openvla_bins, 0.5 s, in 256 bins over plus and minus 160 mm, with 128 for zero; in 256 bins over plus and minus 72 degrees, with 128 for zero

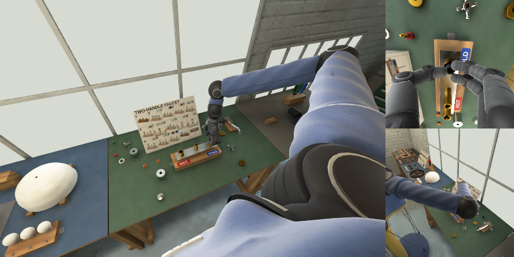R 114 78 944, -1 70 71, 37 66 -65, 7, tips 0 -17 159, 15 12 161, -15 13 161. Base. Camera 837, 0 -70 -71

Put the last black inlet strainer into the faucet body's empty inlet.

128 134 134 128 128 128 0 128 128 128 128 128 128 128 128 128 128 128 128
